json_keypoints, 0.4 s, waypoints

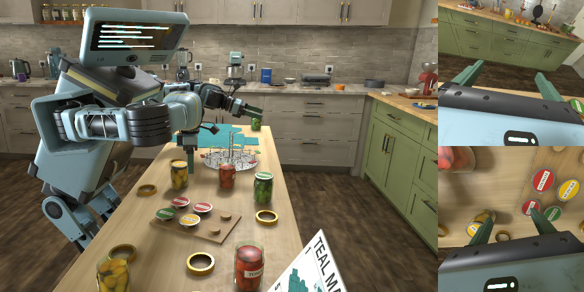R 372 -90 140, -1 1 -100, 25 -97 -1, 80. L 588 286 250, 96 2 -27, 2 -100 0, 110. Base. Camera 637 -1065 553, -16 93 -32, 99 17 1
{"right": {"points": [372.6, -91.2, 259.6, 359.2, -42.3, 140.0, 384.6, -138.7, 139.3]}, "left": {"points": [472.1, 283.2, 282.2, 589.0, 220.7, 249.7, 586.3, 350.6, 249.9]}, "base": [0.0, 0.0, 0.000]}

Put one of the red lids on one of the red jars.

{"right": {"points": [424.5, -163.6, 253.5, 401.2, -118.9, 133.8, 447.3, -207.3, 133.3]}, "left": {"points": [472.2, 283.2, 282.2, 589.2, 220.8, 249.7, 586.4, 350.8, 250.0]}, "base": [-0.2, 0.1, 0.000]}
